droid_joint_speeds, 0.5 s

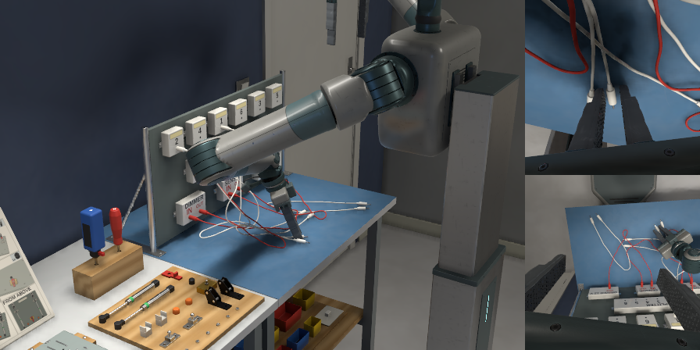R joints 118 29 -66 126 -48 102 -63, 342 -106 1467, 1 0 -100, 18 98 0, 128. L joints 62 39 -102 116 76 -64 -65, 366 115 916, -29 -22 -93, 61 -79 -1, 21. Torso joints 923. Base. Camera -655 1761 1909, 53 -76 -38, -82 -57 -1

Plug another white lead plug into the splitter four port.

[0.00, 0.00, 0.00, 0.00, 0.00, 0.00, 0.00, 0.00, 0.01, 0.01, 0.01, 0.03, -0.01, -0.01, 0.05, 1.00, 0.000, 0.000, 0.000, 0.000]
